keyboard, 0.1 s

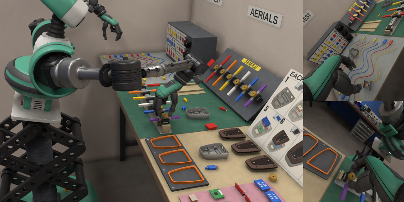R 75 596 1163, 0 100 0, -96 0 -27, 20, tips 15 29 124, 24 64 126, 6 64 126, -10 40 66, -21 39 59. L -213 497 1901, 0 100 1, -99 0 16, 50, tips 15 -14 125, 24 -79 125, 7 -80 125, -10 -40 66, -21 -39 59. Base. Camera 670, 1 42 91, 100 -4 0

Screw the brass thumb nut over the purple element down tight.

R> d1 e7 x17 thumb 1 8 -3 index -1 -4 -2 middle 0 -4 -2 ring 0 -1 -1 little 1 -1 -1 L> x1
